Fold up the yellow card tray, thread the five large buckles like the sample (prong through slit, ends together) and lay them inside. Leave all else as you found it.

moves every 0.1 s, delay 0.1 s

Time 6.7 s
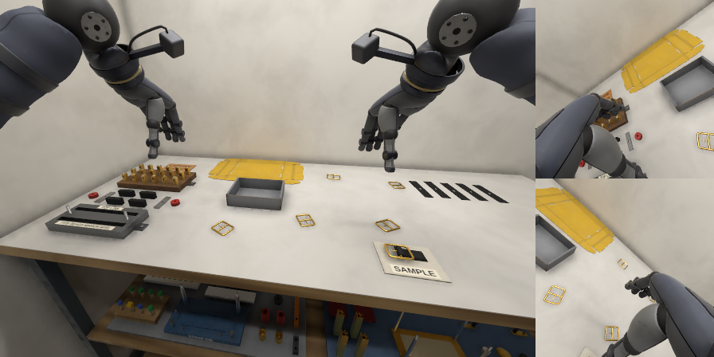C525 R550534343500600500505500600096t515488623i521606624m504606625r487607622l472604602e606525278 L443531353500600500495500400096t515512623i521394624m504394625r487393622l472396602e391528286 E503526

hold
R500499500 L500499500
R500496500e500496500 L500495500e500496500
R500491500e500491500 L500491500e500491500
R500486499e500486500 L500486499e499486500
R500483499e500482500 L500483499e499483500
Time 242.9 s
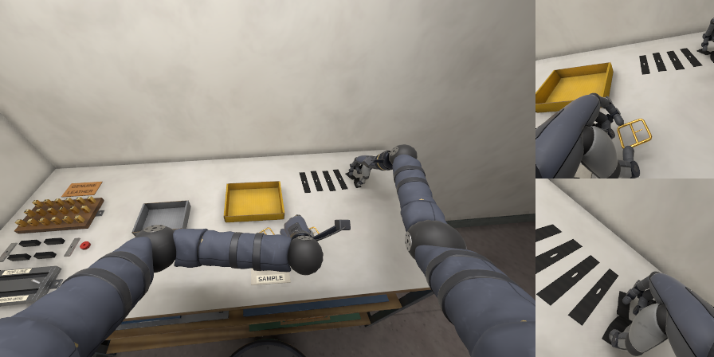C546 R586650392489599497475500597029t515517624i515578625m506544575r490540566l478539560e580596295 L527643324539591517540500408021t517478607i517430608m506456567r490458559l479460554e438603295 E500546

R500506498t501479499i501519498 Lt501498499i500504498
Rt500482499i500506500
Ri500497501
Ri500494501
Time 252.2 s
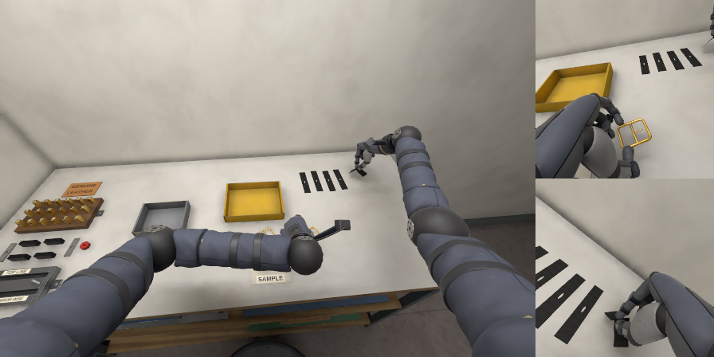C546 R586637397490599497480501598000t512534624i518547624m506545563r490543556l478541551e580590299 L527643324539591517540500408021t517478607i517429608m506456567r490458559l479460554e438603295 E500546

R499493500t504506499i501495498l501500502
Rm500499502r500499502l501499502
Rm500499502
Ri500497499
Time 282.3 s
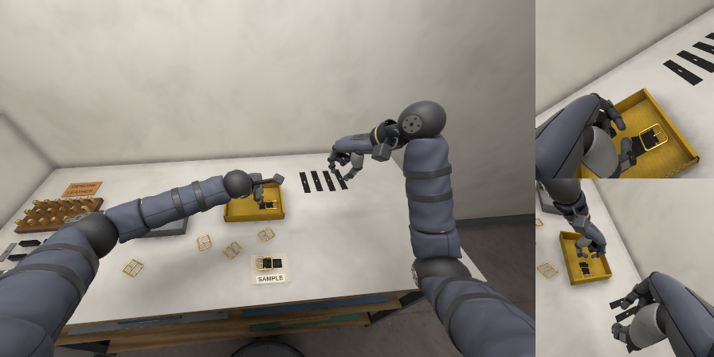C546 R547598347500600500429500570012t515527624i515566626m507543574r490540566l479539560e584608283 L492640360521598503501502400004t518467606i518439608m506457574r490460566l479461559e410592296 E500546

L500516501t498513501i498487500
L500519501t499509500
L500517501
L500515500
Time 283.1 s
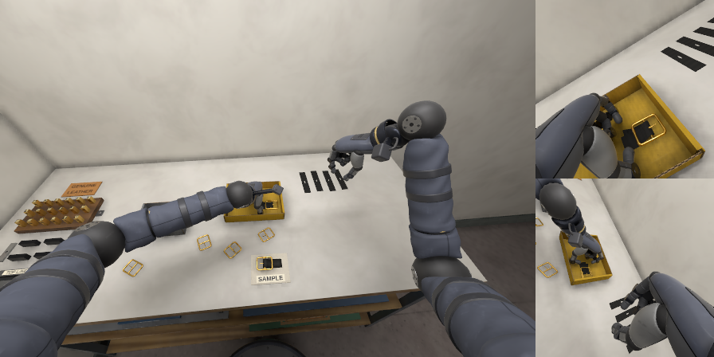C546 R547598347500600500429500570012t515527624i515566626m507543574r490540566l479539560e584608283 L492652361521598502501502400025t517480606i516425608m506457574r490460566l479461559e412597294 E500546

L500505500
L500503500
hold
hold
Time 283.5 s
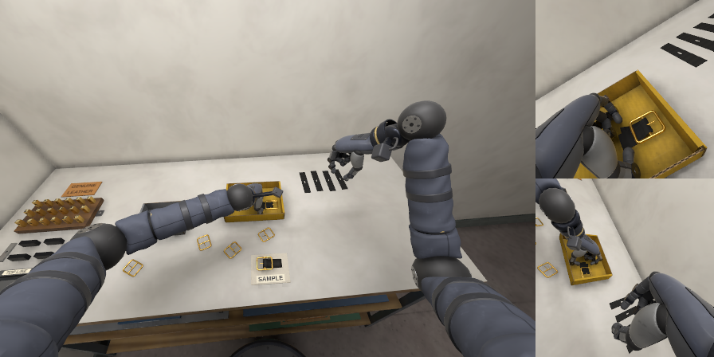C546 R547598348500600500429500570012t515527624i515566626m507543574r490540566l479539560e584608283 L492654361521598503501502400025t517481606i516425608m506457574r490460566l479461559e412598293 E500546

L500502499499500500500t500497500i500504500
L500502499498500500500t501491500i501505500
L500501499498500500500i501505500
L500501500i501505500
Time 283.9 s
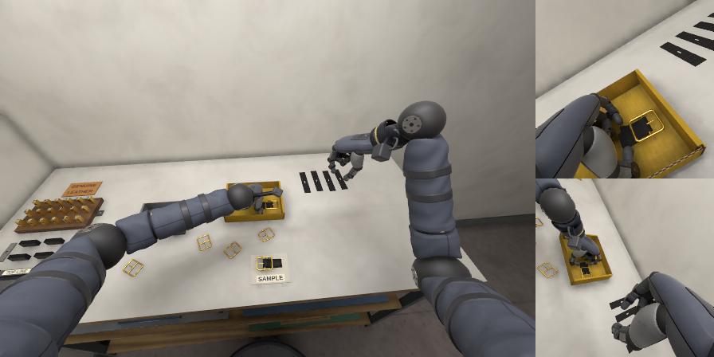C546 R547598348500600500429500570012t515527624i515566626m507543574r490540566l479539560e584608283 L492654361522598501501501400020t517478606i517428608m506457574r490460566l479461559e413597293 E500546

Lt500500501i501505500
Lt500501500i500504500
Lt500500501
Lt500502500
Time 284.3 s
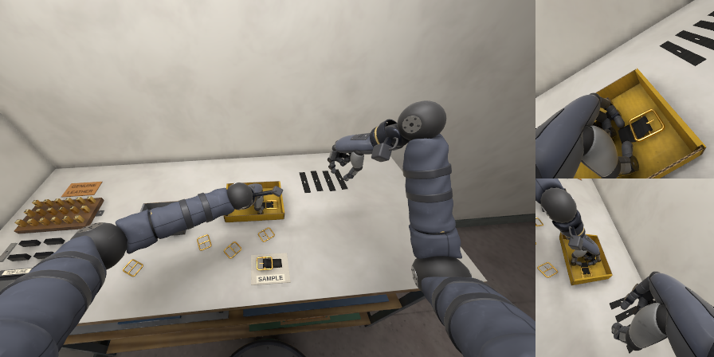C546 R547598348500600500429500570012t515527624i515566626m507543574r490540566l479539560e584608283 L492654361522598500501500400012t518473606i518434608m506457574r490460566l479461559e413597293 E500546

Lt500499499i501504499m500500499r500500499l500500499
Lt500496499i501506498m500500497r500500497l500500497
Lt500494499i501506498m500500497l501500497
Lt500497499i500503499m500500497r500500497
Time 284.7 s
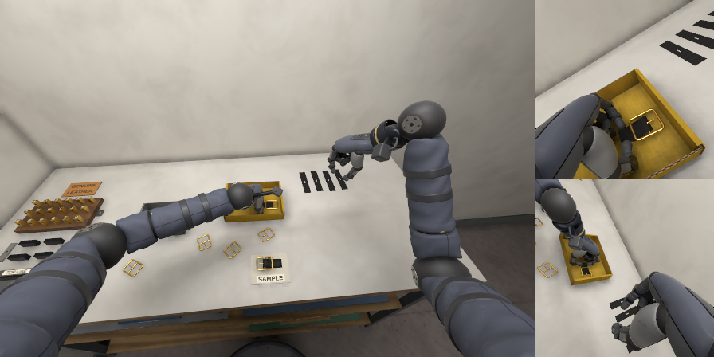C546 R547598347500600500429500570012t515527624i515566626m507543574r490540566l479539560e584608283 L492654360521598500501500400008t518471605i518439606m506457572r490460564l478461558e413597293 E500546

Lt500501501i500499501m500500497r500500497l501499498
Li500499501l500500498
Lt499504501i499496501m500500499r500500499l500500499
Lt498507502i498491501m500500503r500500502l500500502
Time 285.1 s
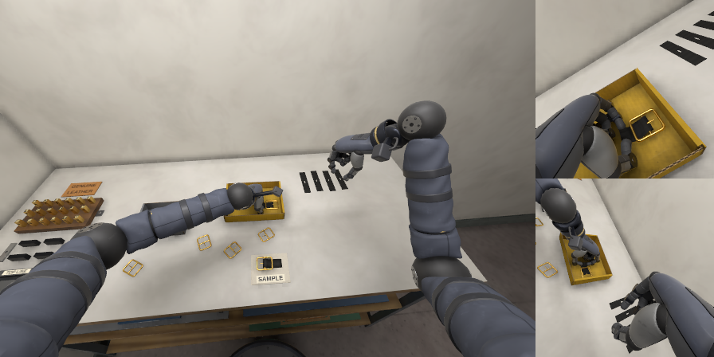C546 R547598347500600500429500570012t515527624i515566626m507543574r490540566l479539560e584608283 L492654361522598500501500400007t518469605i518440607m506457568r490460561l479460555e413597293 E500546

Lt498511502i498486501m500500505l500500504
Lt499510501i499488500m500500505r500500502
Lt499509500i499493500r500500502
Lt499507500i500496500r500500502l500500501
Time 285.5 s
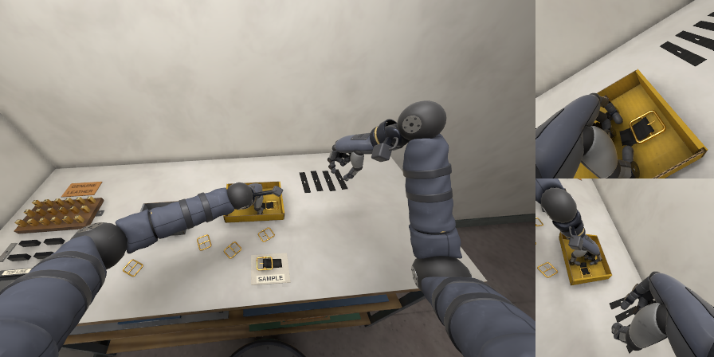C546 R547598348500600500429500570012t515527624i515566626m507543574r490540566l479539560e584608283 L492654361522598500501500400024t516480606i517425608m506457573r490460563l479461558e413597293 E500546

Lt499506500i500498500r500500502
Li500499500r500500502
Li500501500
L500501500t500502499
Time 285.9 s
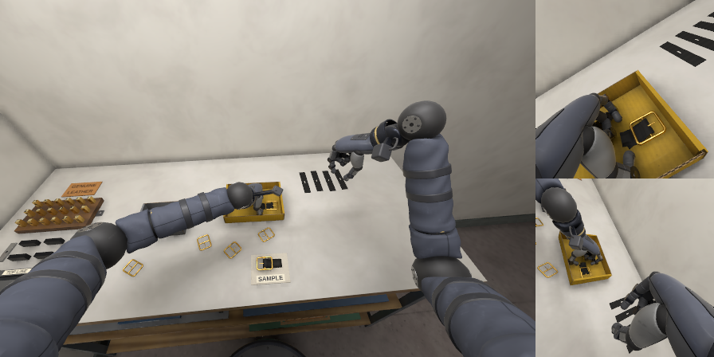C546 R547598348500600500429500570012t515527624i515566626m507543574r490540566l479539560e584608283 L492654361522598500501500400030t515484607i516423608m506457574r490460566l479461559e413597294 E500546

L500498500t500501499
L500493500
L500482500t501500499e495490504
L500471500t501499500
L500462500t501499500
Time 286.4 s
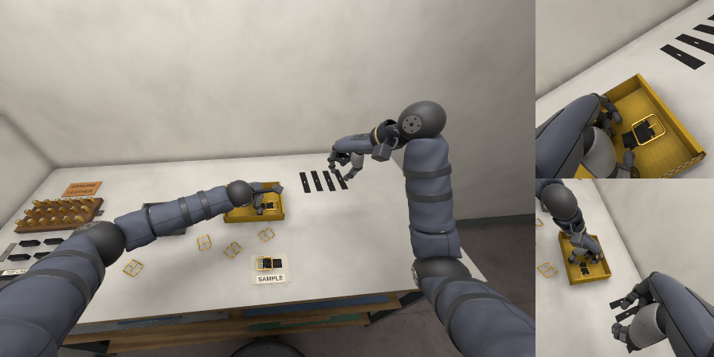C546 R547598347500600500429500570012t515527624i515566626m507543574r490540566l479539560e584608283 L492650360522598500501500400029t516484607i516424608m506457574r490460566l479461559e412595294 E500546

L499458500t500499500
L500469500
hold
L500498500
